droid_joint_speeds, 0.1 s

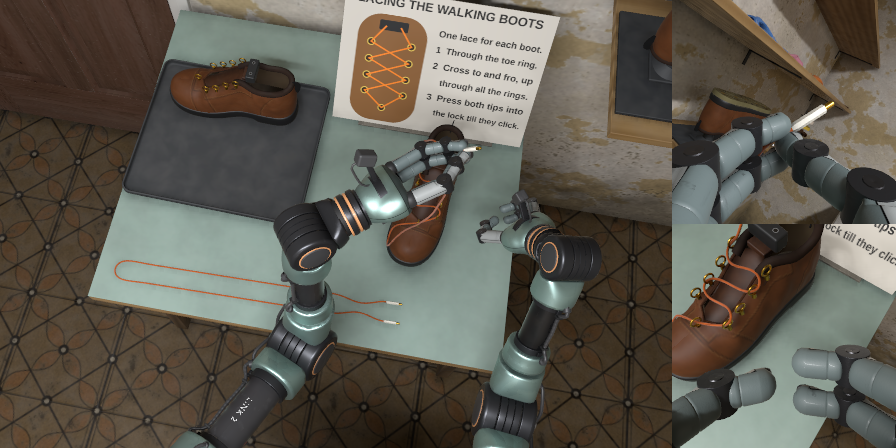R joints 61 -3 82 23 -108 60, 699 -122 960, 49 41 -76, 70 -71 7, 8, tips 0 -13 129, 12 12 131, -12 12 130. L joints 68 -17 103 31 -76 108, 611 -11 1297, 69 -71 18, -69 -56 46, 0, tips 0 3 147, 12 -4 148, -12 -4 147. Torso joints 490. Base. Camera 150 20 2144, 35 11 -93, 31 -95 1

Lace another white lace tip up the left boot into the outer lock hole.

[0.00, 0.00, 0.00, 0.00, 0.00, 0.00, 0.93, 0.000, 0.000, 0.000, 0.000, 0.000, 0.000, 0.000, 0.000, 0.000, 0.05, -0.04, -0.03, -0.10, 0.01, 0.03, 1.00, 0.000, 0.000, 0.000, 0.000, 0.000, 0.000, 0.000, 0.000, 0.000, 0.000, 0.000, 0.000, 0.00]
